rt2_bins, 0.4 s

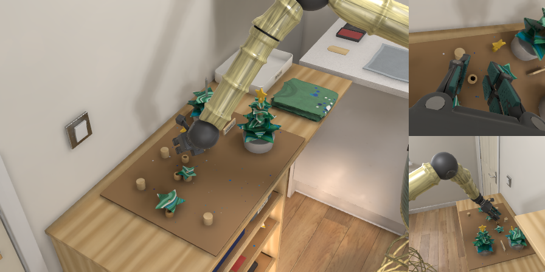R 845 96 94, 60 -36 -71, -51 -86 0, 37. Camera 98 1034 1151, 44 -62 -65, -83 -56 -3

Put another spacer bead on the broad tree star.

0 129 128 115 128 128 131 172
